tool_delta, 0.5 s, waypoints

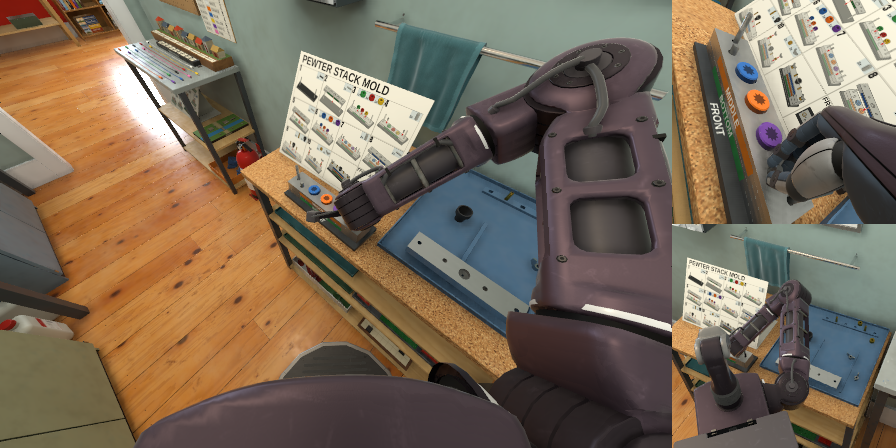R 28 440 325, -1 100 4, 6 -4 100, 2, tips 13 31 104, 20 46 106, 5 46 105, -8 36 48, -19 35 44. Base. Camera 508, 0 82 57, 100 0 0

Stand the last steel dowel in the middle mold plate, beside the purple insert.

R500500500500500500507t500495500i500504500m500504500r500500500l500500500 B500500500
